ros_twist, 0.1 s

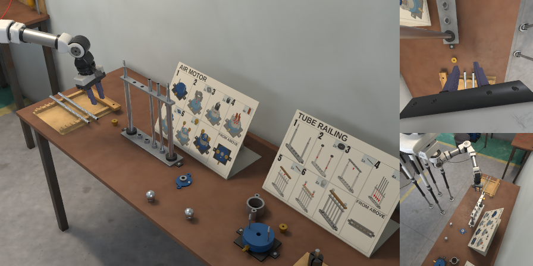R 732 -10 170, 13 -10 -99, -98 -18 -11, 33. Base. Camera -95 -1387 1117, 58 57 -58, 70 -71 0

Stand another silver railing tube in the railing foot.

twist: {linear: {x: -0.011, y: 0.146, z: -0.090}, angular: {x: 0.58, y: 0.24, z: -0.21}}
gripper: {position: 0.033}
cmd_vel: {linear: {x: 0.000, y: 0.000}, angular: {z: 0.00}}
